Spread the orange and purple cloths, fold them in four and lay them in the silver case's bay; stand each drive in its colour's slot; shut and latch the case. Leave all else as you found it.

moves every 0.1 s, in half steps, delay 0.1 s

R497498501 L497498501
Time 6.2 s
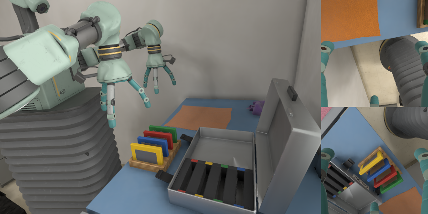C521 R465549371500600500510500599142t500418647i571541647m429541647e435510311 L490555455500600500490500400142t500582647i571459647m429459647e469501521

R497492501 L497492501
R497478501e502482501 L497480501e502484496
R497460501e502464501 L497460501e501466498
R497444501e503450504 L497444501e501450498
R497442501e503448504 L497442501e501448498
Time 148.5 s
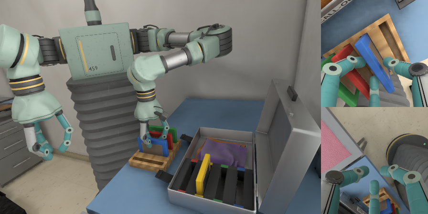C521 R425559341500600500500500600022t500481646i516510647m483509647e357492357 L483584384500600500458500409031t500523647i521488647m479488647e546510411

Lt500497500i498501500m502501500
Lt500497499i498501499m502501499
Lt500488496i489507495m511507495
Lt500481491i478513487m521513488
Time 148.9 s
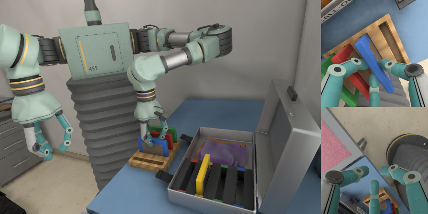C521 R425559341500600500500500600022t500481646i516510647m483509647e357492357 L483584384500600500458500409019t500517647i515491646m486491646e546510411

Lt500478488i475516483m524515483
Lt500478487i482515486m518514486
Lt500478488i488514490m512513490
Lt500479489i489514491m511513491
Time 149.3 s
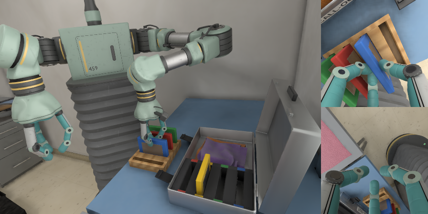C521 R425559341500600500500500600022t500481646i516510647m483509647e357492357 L483584384500600500458500409008t500516646i506492643m494492643e546510411

Lt500480489i490514491m510514491
Li491515492m509514492
Li492515492m508514492
L499492502t500480490m508514493
L499484502i493515493m507514493
L499468502500498500500
L501450503500494500500t500480490i495514494m505513494
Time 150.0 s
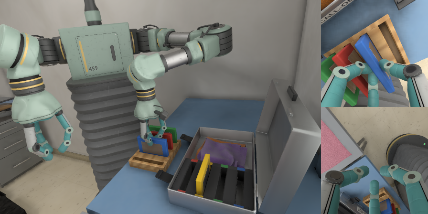C521 R425559341500600500500500600022t500481646i516510647m483509647e357492357 L482582384500600500458500409008t500517647i506493643m493493643e546509411

L505428498500486500500t500482491i489509491m511509492
L510410494497474501500t500483492i490509493m510508493
L522410482497462501500t500484492i491508493m509508494
L539420470496450503500i492509494m508508494
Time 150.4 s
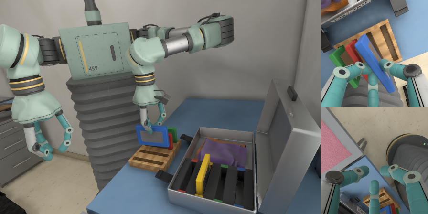C521 R425559341500600500500500600022t500481646i516510647m483509647e357492357 L485566382500600498476498403008t500517647i506493643m493493643e548500413

L558442453498442504500t500485493i493509494m507508494
L577464437496438503500
L588484427496436503500t500486493i494508495m507508495
L595492422496436505500
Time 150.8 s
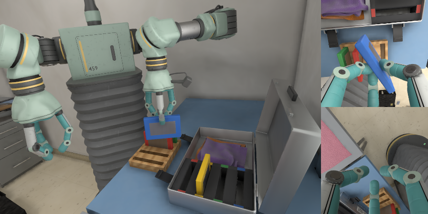C521 R425559341500600500500500600022t500481646i516510647m483509647e357492357 L498560371498600497512497401009t500517647i506493643m493493643e552497419

L596496420496438505500
L598498421496438505500
L596498420498438504500
L596496420497438505500
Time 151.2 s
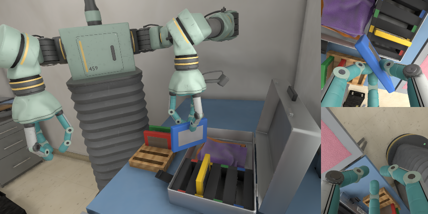C521 R426559341500600500500500600022t500481646i516510647m483509647e357492357 L516560355497600494551497414009t500517647i506493643m493493643e553499420

L591502422497438505500
L585514430496438505500
L570530443497442505500
L552540456498450504500
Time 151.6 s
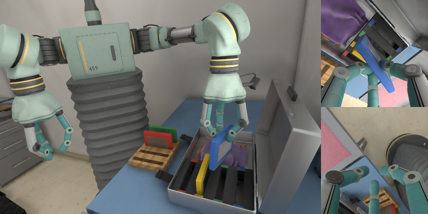C521 R426559341500600500500500600022t500481646i516510647m483509647e357492357 L533563341495600492581499441009t500517647i506493643m493493643e550503415

L532544471498464504500
L516540485497476501500
L504526495497486501500
L499510502
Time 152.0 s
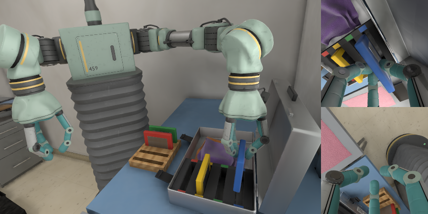C521 R426559341500600500500500600022t500481646i516510647m483509647e357492357 L537571336495599490591500458009t500517647i506493643m493493643e547508413

hold
hold
hold
L496498503497502496500i494509495m507509494
L496502503496502494500
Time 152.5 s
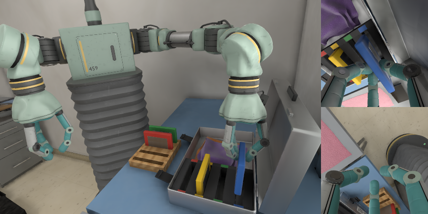C521 R425559341500600500500500600022t500481646i516510647m483509647e357492357 L537571336495599490591500458009t500517647i506493643m493493643e548509413

L496504503495502491500
L496506503495500491500
L496512503
L498516504499500497500
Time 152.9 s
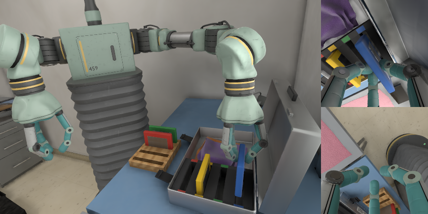C521 R425559341500600500500500600022t500481646i516510647m483509647e357492357 L537573336500599487590494458009t500517647i506493643m493493643e548510414

L499514506
L501508507503500499500
L500508504505500498500
L497512501508500497500
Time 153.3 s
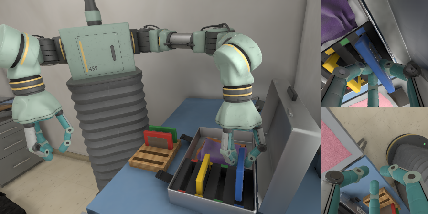C521 R426559341500600500500500600022t500481646i516510647m483509647e357492357 L538576337501599488590494458009t500517647i506493643m493493643e548511414

L494518495509500495500
L493522492510500494500
L493528492510500494500
L495530496509500495500
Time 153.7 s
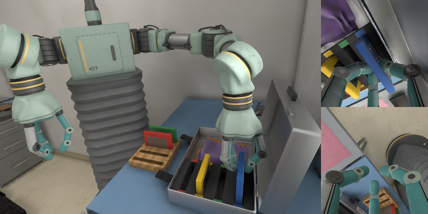C521 R425559341500600500500500600022t500481646i516510647m483509647e357492357 L537580336504600494590494457009t500517647i506493643m493493643e542512409

L497520501
L497506501
hold
L498496504
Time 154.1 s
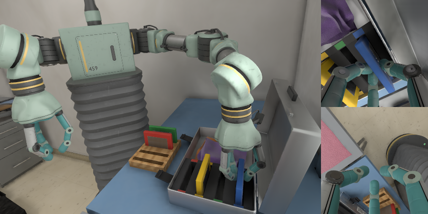C521 R425559341500600500500500600022t500481646i516510647m483509647e357492357 L537584335505600497590494457009t500517647i506493643m493493643e540514407

Lt500485493i495510495
Lt500492497i497505498m503505498
Lt500500499i499500500m501500500
Lt500501500i501499500m499499500
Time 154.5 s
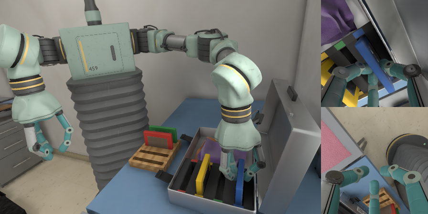C521 R425559341500600500500500600022t500481646i516510647m483509647e357492357 L537584335505600497590494457009t500518647i506493644m493493643e540514407

Lt500502500i502499500m498499500
Lt500503500i504498500m496498500
Lt500506499i509497501m492497501
Lt500504499i510497502m491497502
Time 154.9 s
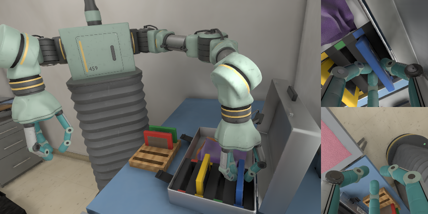C521 R425559341500600500500500600022t500481646i516510647m483509647e357492357 L537584335505600497590494457016t500521648i509491644m490491644e540514407

Lt500502499i509498502m491498502
Li506499502
Lm496499501
L498498504i502499501
